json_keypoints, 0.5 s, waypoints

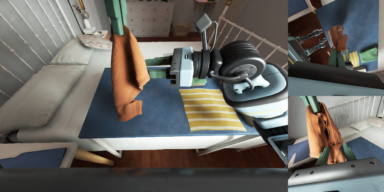R 457 -9 1059, 27 93 -25, 96 -28 0, 46. L 443 49 1166, -1 0 -100, 85 -52 0, 3. Base. Head 0 52. Camera 212 0 1231, 62 0 -78, 0 -100 0
{"right": {"points": [424.5, -120.3, 1089.1, 425.3, 0.5, 1059.1, 488.4, -17.7, 1059.2]}, "left": {"points": [443.4, 49.5, 1286.5, 452.3, 43.1, 1166.4, 432.8, 55.1, 1166.5]}, "base": [0.0, 0.0, 0.000], "head": [0.000, 0.899]}

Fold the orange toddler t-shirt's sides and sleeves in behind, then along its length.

{"right": {"points": [424.5, -116.0, 1088.6, 425.3, 4.8, 1058.6, 488.5, -13.5, 1058.7]}, "left": {"points": [443.3, 49.4, 1286.6, 452.7, 42.8, 1166.5, 432.2, 55.4, 1166.6]}}
